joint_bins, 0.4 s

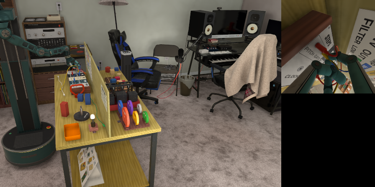R joints -116 46 46 -9 -85 80, -61 568 910, 58 51 -63, 55 33 77, 17, tips 0 29 104, 9 5 149, -10 6 148. Torso joints 713. Base. Camera 2300 408 1792, -84 31 -45, 33 94 3

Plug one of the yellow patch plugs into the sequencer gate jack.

128 128 126 128 129 128 3 128 128 128 128 128 128 128 128 128 128 128 128 128
